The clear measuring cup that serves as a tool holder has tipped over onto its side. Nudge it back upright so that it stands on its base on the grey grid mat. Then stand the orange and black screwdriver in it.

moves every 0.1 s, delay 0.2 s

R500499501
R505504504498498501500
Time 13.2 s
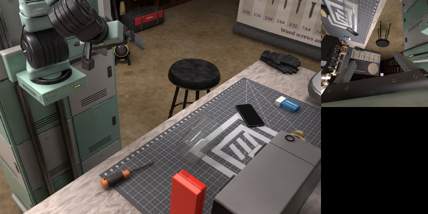C536 R475596447539565565408529526110e412513470

R512511509494496502494
R522520516489493503500
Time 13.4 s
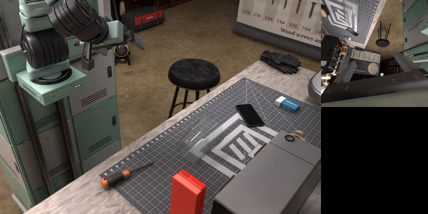C536 R475595447539565565408529526110e412513470

R530526520485491504489
R535531523483489505500
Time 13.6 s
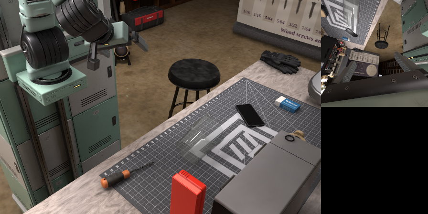C536 R478598449536569563407529522110e413513470

R537532523482489505485
R538532523482489505500
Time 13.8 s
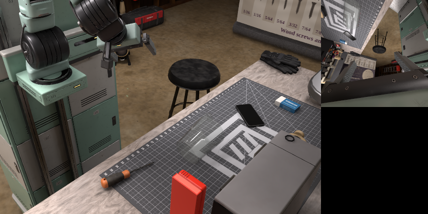C536 R486605453528578556404527510099e417513469

R538532523482489505496
R537532522483488505500
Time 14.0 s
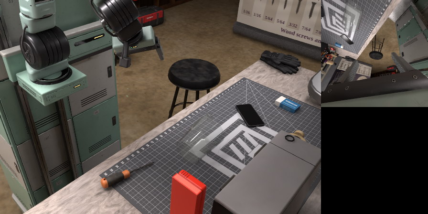C536 R492610457522583550403524502095e419514468

R537531521483488505495
R537531521483488505500
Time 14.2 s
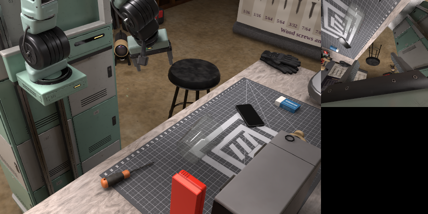C536 R499616461515590542402520492091e425515466

R537531521482488505496
R537531521483488506500
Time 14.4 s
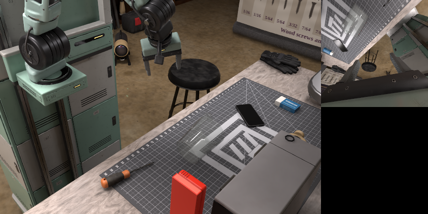C536 R508624465507595530403514479086e437518464

R537530520483488506496
R537530520483488506500
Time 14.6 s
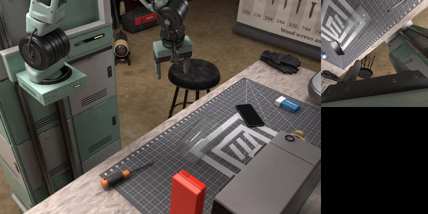C536 R513629468502598522404509472082e442520464

R537530520483488506496
R537530519483488507500
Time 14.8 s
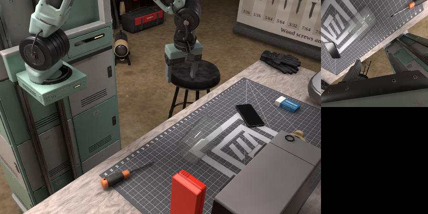C536 R521635472496599511407501464078e452524466

R537529519484488507500
R536529518484488507500
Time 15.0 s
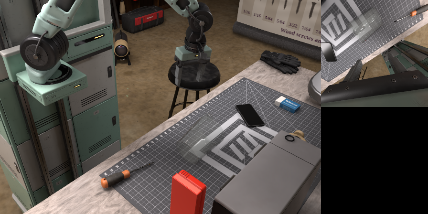C536 R528641476491600500410492457074e462530470

R535529516484488507500
R534530514483487508500
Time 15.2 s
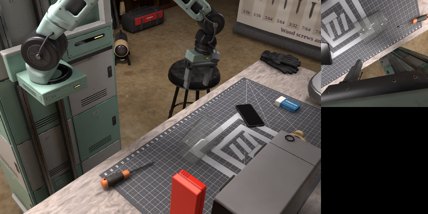C536 R535646479487598488414483451074e472537476

R533529512483487508500
R531529509484488508500
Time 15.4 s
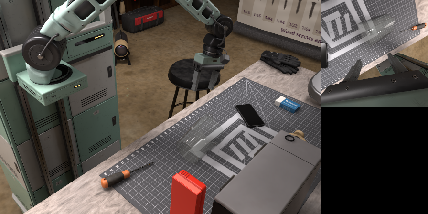C536 R544653482482595474421470446074e484551485

R530530504484488507500
R526530498485488507500
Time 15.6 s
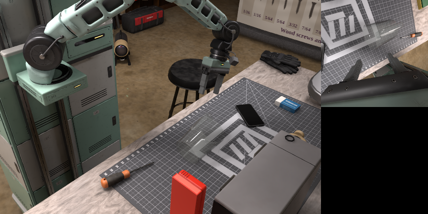C536 R549658484480591465426462444074e488557488

R522529494485488507500
R515524491488491506500
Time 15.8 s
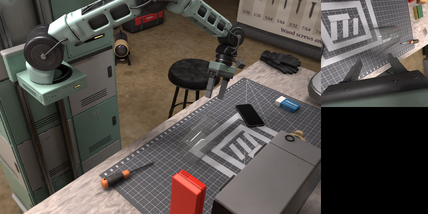C536 R555664484478586454433452443074e493569494

R509518491491493504500
R504509493495496502500
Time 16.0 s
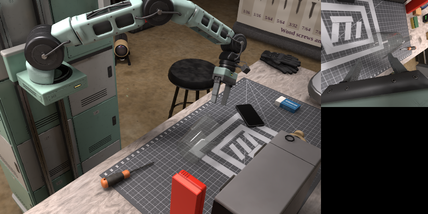C536 R559669483478580444440444443074e497581498

R501503497
hold
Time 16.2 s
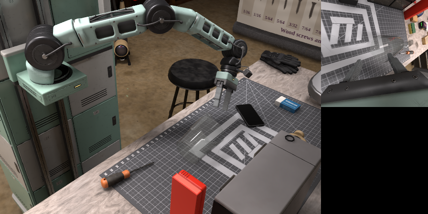C536 R560673481478576439444439444074e499589500

hold
hold
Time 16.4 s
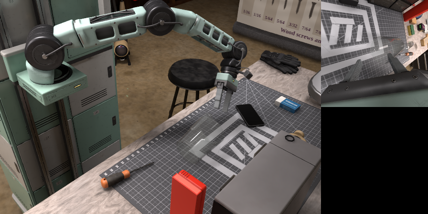C536 R561673481478576438445438444074e499590500

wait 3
R496507492
R492516483
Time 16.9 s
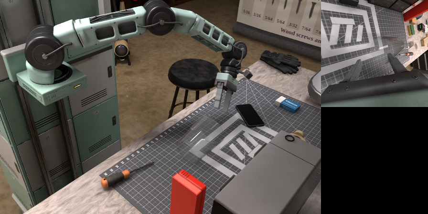C536 R561673481478576438445438444074e499590500

R489523475
R489523475
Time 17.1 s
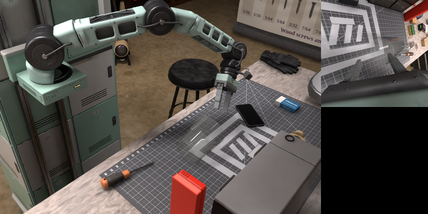C536 R560675479478576438445438444074e499590500

R488514478
R487502481499500501500
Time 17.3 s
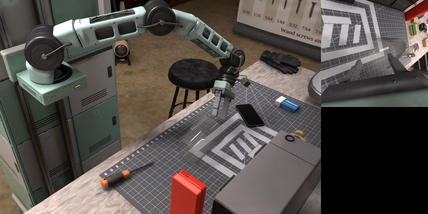C536 R557680473478576438445438444074e499590497

R485490482498500502500
R482484482497500503500
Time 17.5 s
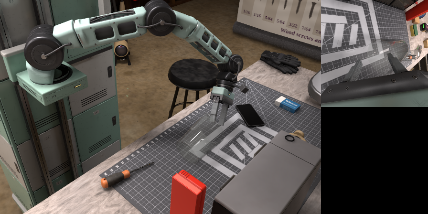C536 R555682469478575438445438444074e499588496

R478481479496500504500
R476480477495500504500
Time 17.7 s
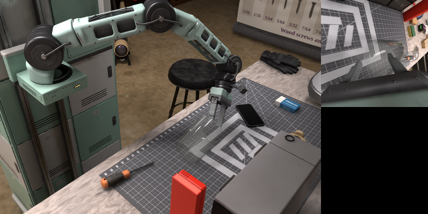C536 R553680466477574437446437445074e499586495

R474481474495500505500
R473484474495500504500
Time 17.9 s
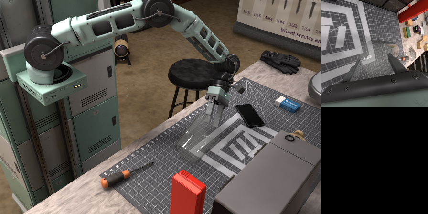C536 R549677462475572435448434446074e498581495

R475487477498500502500
R478490482501500498500
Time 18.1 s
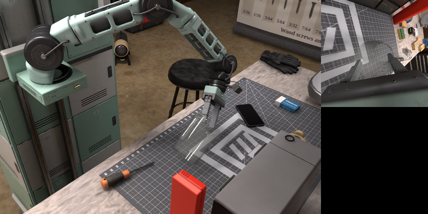C536 R544673457473569433450431449074e496577494

R481492486505500496500
R484494488506500495500
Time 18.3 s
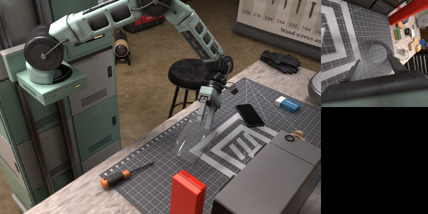C536 R539671453473568432450430449074e495572493

R486494488508500493500
R487495489509501491497
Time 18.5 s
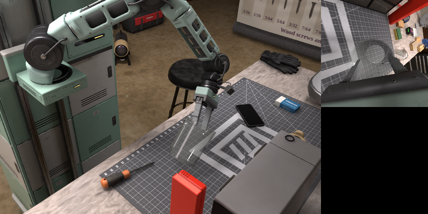C536 R536670450475571435448433447074e493567491

R487495488511500489500e483469477
R486496486512500488487
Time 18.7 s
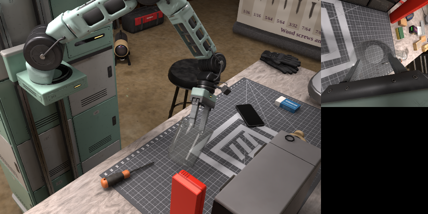C536 R533669448479576439445439443074e490562489

R485497484514500487500
R483498484515500486489
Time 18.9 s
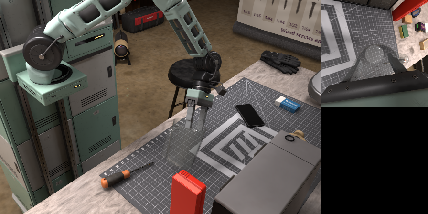C536 R531669445484582444441447439072e487556485

R482500483516500486500
R482501483515500486500
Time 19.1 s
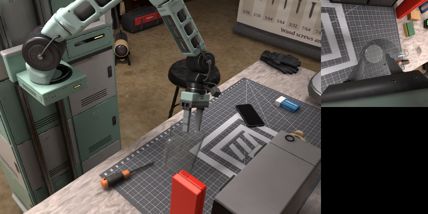C536 R528668442492587452436458435050e483550480

R484503483515500486500
R485504485513500487500
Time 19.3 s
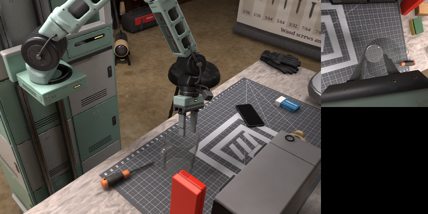C536 R524668438503593464432475431050e477542472

R488503489510500490500
R492502493507500493500
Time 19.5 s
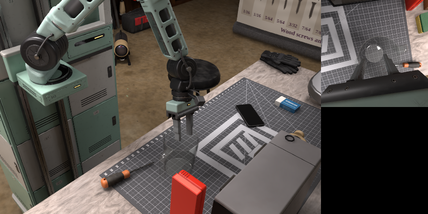C536 R521669435511595472431488429050e473540466

hold
hold
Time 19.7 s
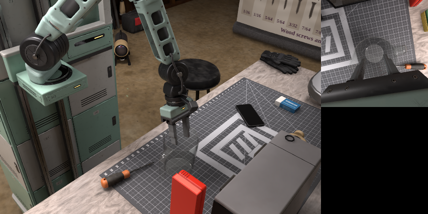C536 R519670433516596477430495429050e471539462

hold
hold
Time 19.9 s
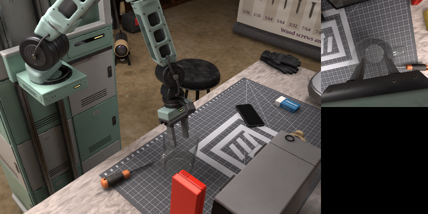C536 R519670433518596478430497429050e471538461

R499489501
R498479500500498500503
R495476499500492498500
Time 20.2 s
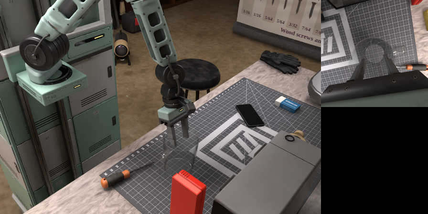C536 R519670433517596478430496429050e470538461

R491482498501486497505
R483487497501481496500
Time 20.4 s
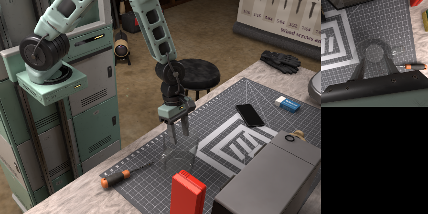C536 R519666433518596478431496428050e468536460

R475489493501480496500
R468494491500480496500
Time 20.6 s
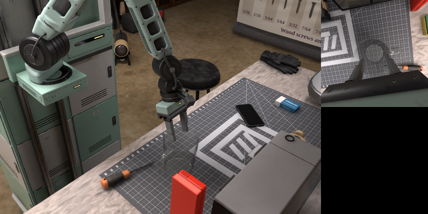C536 R517662432522596481439498421055e461532456

R465498490500480496504
R462503490500480497500
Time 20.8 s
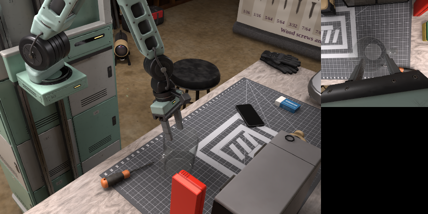C536 R513661431526595484448500415055e458530454

R461507489500480497500
R461512488500480497500
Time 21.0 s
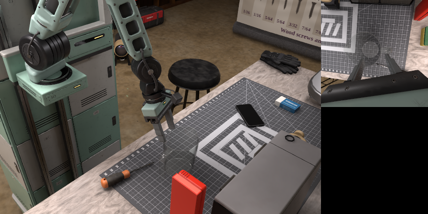C536 R506660429530594488460501409059e453528451

R461516489500480497504e499507480
R462519489500481497500
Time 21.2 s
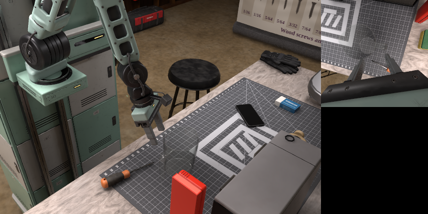C536 R497662427535594493476502403059e449528445

R463521489500481497500
R463524487500480497500
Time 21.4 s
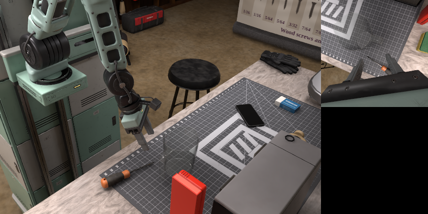C536 R490665424537593498489502401063e449530441

R463525488500480497500
R463526488500480497500
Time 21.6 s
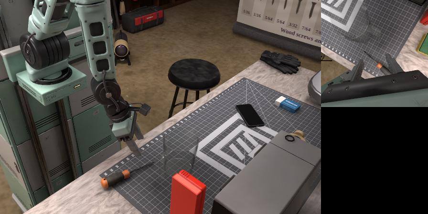C536 R483670422539592503502502400063e450533435

R464526489500480497503
R466526489500480497500
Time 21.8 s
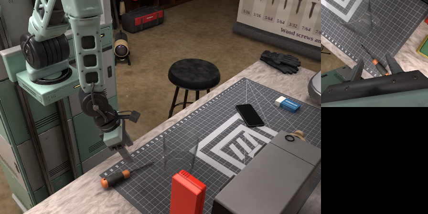C536 R477674420540591507512502401063e450536431

R469526490500481497500
R476525493500482497500
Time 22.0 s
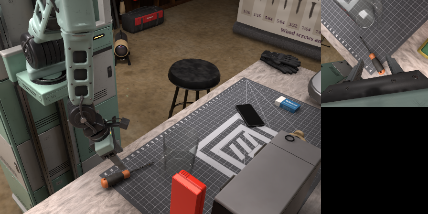C536 R469680417541590514529502404063e449544419

R482523496500484498500
R490517499500487498500
